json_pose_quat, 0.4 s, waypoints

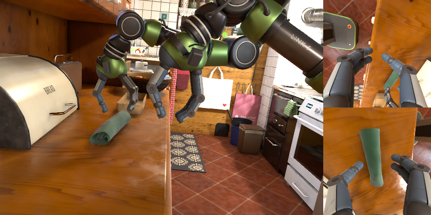R 622 -70 73, -21 3 -98, -97 14 21, 64, tips 0 -41 146, 12 40 146, -12 40 147. L 470 162 132, 9 1 -100, 99 12 9, 20, tips 0 19 146, 12 -18 146, -12 -18 147. Base. Camera 487 638 253, 1 -97 -23, -100 -3 9
{"right": {"position": [0.622, -0.070, 0.073], "rotation": [0.069, 0.652, -0.751, -0.079], "gripper": 0.064, "thumb": [0.000, -0.041, 0.146], "index": [0.012, 0.040, 0.146], "middle": [-0.012, 0.040, 0.147]}, "left": {"position": [0.470, 0.162, 0.132], "rotation": [0.030, 0.662, 0.748, 0.034], "gripper": 0.020, "thumb": [0.000, 0.019, 0.146], "index": [0.012, -0.018, 0.146], "middle": [-0.012, -0.018, 0.147]}, "base": [0.000, 0.000, 0.000]}

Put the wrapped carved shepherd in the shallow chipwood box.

{"right": {"position": [0.621, -0.077, 0.029], "rotation": [0.069, 0.651, -0.752, -0.078], "index": [0.012, 0.040, 0.147]}, "left": {"gripper": 0.021, "index": [0.012, -0.018, 0.147], "middle": [-0.012, -0.019, 0.147]}}
